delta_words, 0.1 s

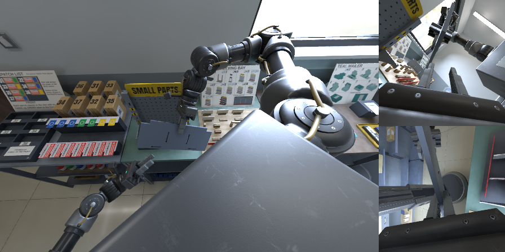R -41 480 302, -29 79 -55, -33 46 83, 8. L -162 533 191, 79 -38 49, 20 -59 -78, 36. Base. Head -41 56. Camera 795, 0 83 56, 100 0 0

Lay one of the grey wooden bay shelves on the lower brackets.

R left 45 up 18 near 27 tipnear 6 cw 5 tipright 2 close 8 L right 0
